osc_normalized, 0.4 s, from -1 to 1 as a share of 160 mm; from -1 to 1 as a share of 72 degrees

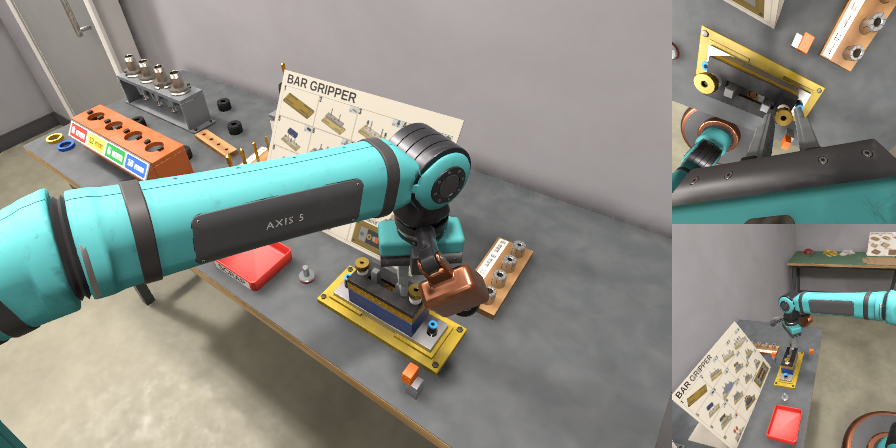R 520 -371 124, 0 0 -100, 36 -93 0, 28. Camera 90 -457 666, 66 32 -68, 37 -93 -9

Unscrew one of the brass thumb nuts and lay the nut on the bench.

[-0.003, 0.001, 0.002, 0.000, 0.000, -0.002, 1.00]
